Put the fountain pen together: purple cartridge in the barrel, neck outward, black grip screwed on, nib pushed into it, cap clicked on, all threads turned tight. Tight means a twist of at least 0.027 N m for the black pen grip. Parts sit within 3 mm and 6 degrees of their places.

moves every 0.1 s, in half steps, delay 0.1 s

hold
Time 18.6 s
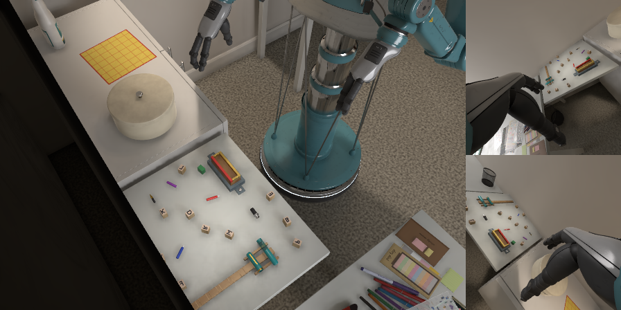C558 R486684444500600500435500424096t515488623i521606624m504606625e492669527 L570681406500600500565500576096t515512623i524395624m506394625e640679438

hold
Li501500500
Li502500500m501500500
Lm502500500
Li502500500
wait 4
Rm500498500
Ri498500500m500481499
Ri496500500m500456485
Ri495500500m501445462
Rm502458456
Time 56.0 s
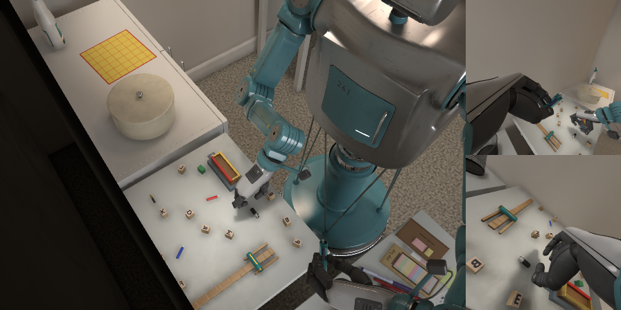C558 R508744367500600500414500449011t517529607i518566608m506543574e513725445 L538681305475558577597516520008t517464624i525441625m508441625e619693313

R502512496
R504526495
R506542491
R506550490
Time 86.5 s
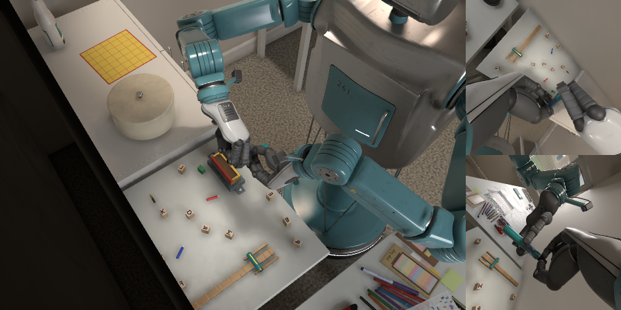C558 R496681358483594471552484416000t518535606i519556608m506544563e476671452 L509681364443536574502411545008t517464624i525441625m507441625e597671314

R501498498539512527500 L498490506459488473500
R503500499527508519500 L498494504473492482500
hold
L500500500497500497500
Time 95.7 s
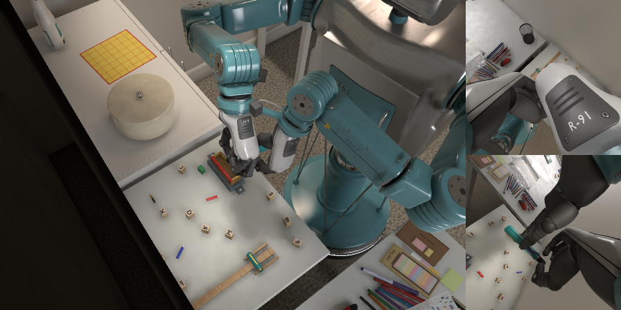C558 R496680359462592504543521412010t517529607i518564607m507544570e481656439 L508680365447568551479431570007t517463623i525441625m508440625e585655322

R500482496m500500503
R497470490
R488468487501504498500 L500506500501502498500
R475474488499510497500 L502516501501506498500
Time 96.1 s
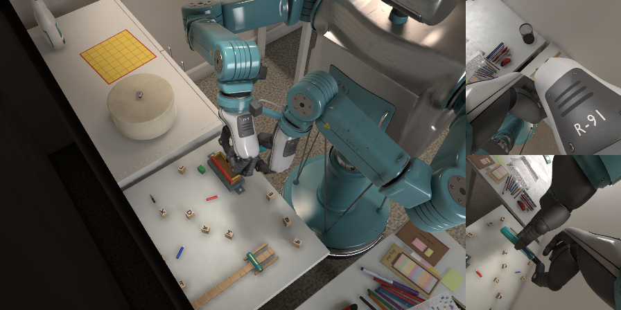C558 R495676357462592504543521412010t517529607i518564607m507544574e482653437 L508680365448568551479431570007t517463623i525441625m508440625e585655322

R461498495494518493500 L504534500503514497500
R447534509491530490500 L507554499506520496500
R438562520490538487500e472540549 L509570499506526496500
R434576525488544487500e472546560 L511578500506528496500e518544488
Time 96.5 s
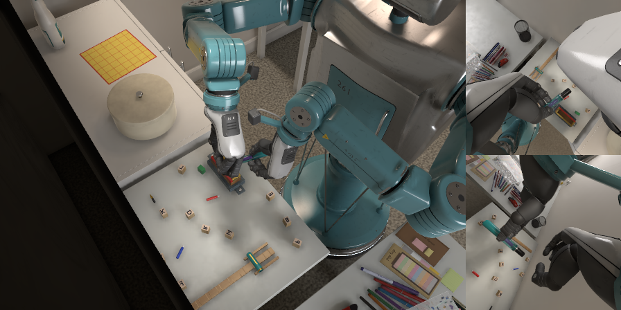C558 R486679357468595506529516405010t517529607i518564607m507544574e479657442 L510689365455568559485430570007t517463623i525441625m508440625e587662320

R433580527486546486500 L511582500507530494500
R432582529486546486500 L511582500507530494500
R432584531488546487500 L511580500507528494500
R432584529488546487500 L510572497504526495500
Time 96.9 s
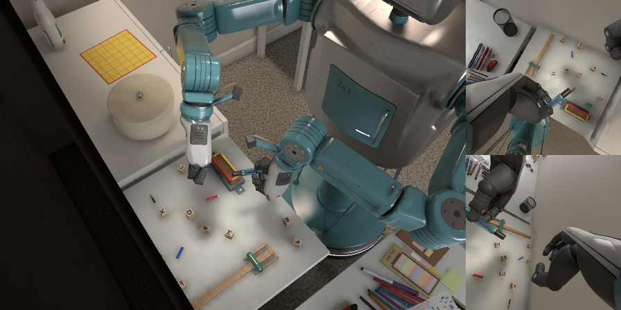C558 R473696363480598506497505400010t517529607i518564607m507544574e475668455 L513706366472566570497427568007t517463623i525441625m508440625e590672318

R432582529489546489500 L507556499503520497500
R434582529491548490500 L506536500503514497500
R434584529493548491500 L502518501
R435584528494548493500
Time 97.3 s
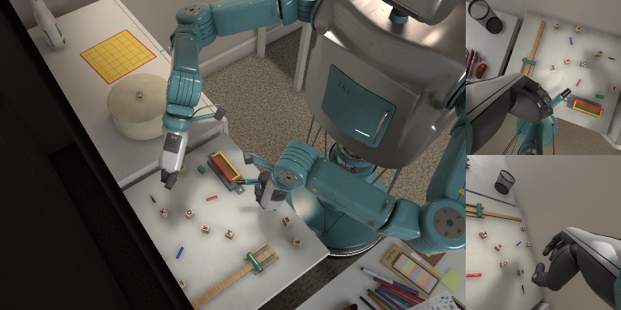C558 R459713369490599504463500407010t517529607i518564607m507544574e475678463 L515716366484564575504425566007t517463623i525441625m508440625e591677319

R437584528494550493500e504530517
R436584530494550493500
R437582528496548494500
R440578525496546494500 L500500500
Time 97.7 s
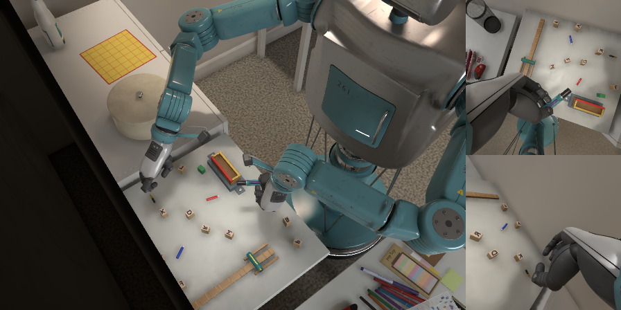C558 R446731376497600502433499426010t517529607i518564607m507544574e476685465 L515717366484565575504425566007t517463623i525441625m508440625e591677319

R451564521495540496500
R465546516497528497500
R481526510498516499500
hold
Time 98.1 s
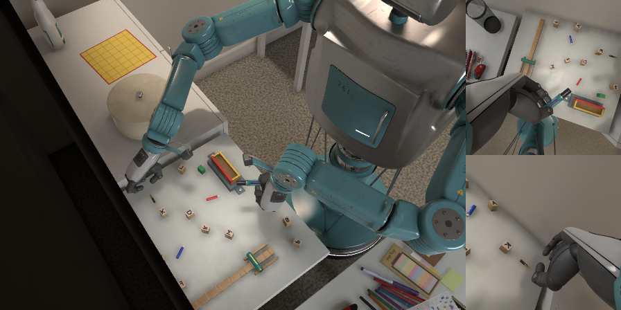C558 R437743380501600500417501445010t517529607i518564607m507544574e478689464 L515717366483565575504425566007t517463623i525441625m508440625e591677319

hold
R500500500
hold
L501500498500502500500
L500504494495506502500
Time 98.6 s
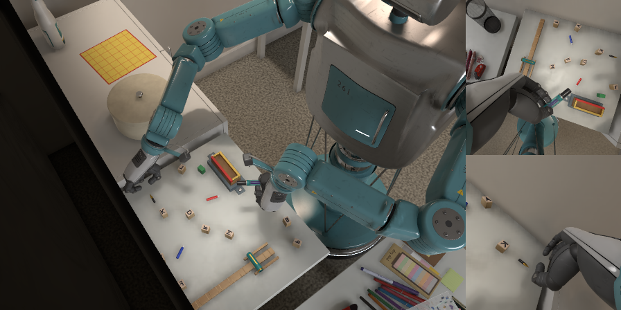C558 R436744380500600500416500446010t517529607i518564607m507544574e478689464 L515717366484565575504425566007t517463623i525441625m508440625e591677319

L501510487490512504500
L503518477480522507500
L503526467472532510500
L503530460467538512500
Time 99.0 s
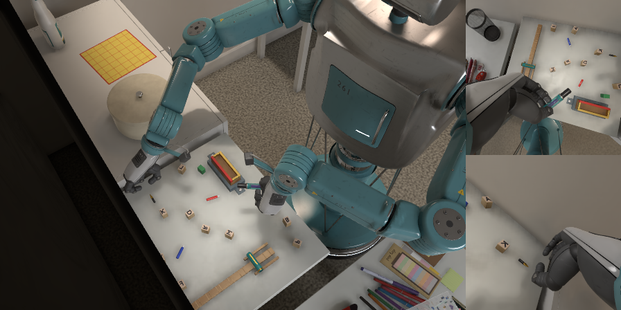C558 R436744380500600500416500446010t517529607i518564607m507544574e478689464 L515720362490572569516433572007t517463623i525441625m508440625e592676318

L504532458464540514500e515492489
L504534458464540515500e518492488
L506534459464540515500
L506532459464540514500
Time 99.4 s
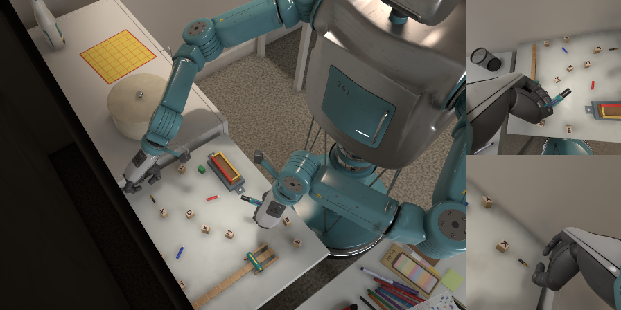C558 R436744380500600500416500446010t517529607i518564607m507544574e478690464 L516727352499586550544455578007t517463623i525441625m508440625e595675316

L508534460464540514500
L508534460464540514500
L508534460464540514500
L507534462466538514500
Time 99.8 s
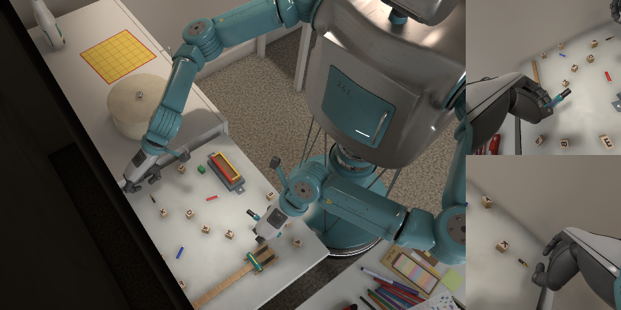C558 R436744380500600500416500446010t517529607i518564607m507544574e478690464 L518735343501597526569480569007t517463623i525441625m508440625e601677313

L507536466469534511500
L506540474477526508500
L504542484487516506500e513512499
L501540492494506504500
